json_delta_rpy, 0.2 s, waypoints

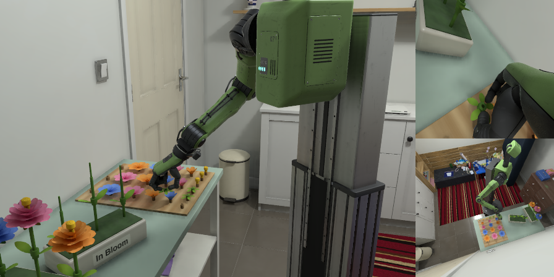R 293 -387 71, -2 -7 -100, 97 -26 0, 9, tips 18 30 106, 18 64 108, 6 44 67, -10 41 60. Base. Camera 668 761 643, -41 -86 -30, -90 43 -1

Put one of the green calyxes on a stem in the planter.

{"arm": {"position": {"x": 17.6, "y": -10.7, "z": 4.3}, "rotation": {"roll": 0.0, "pitch": 0.0, "yaw": -8.8}, "grip": 0.08, "thumb": {"thumb_x": 0.1, "thumb_y": 0.5, "thumb_z": -0.7}, "index": {"index_x": 0.9, "index_y": -1.9, "index_z": -1.4}, "middle": {"middle_x": 0.0, "middle_y": -0.1, "middle_z": 0.1}, "ring": {"ring_x": 0.0, "ring_y": 0.0, "ring_z": -0.1}}, "base": {"forward": -0.1, "left": 0.0, "turn_left": 0.0}}
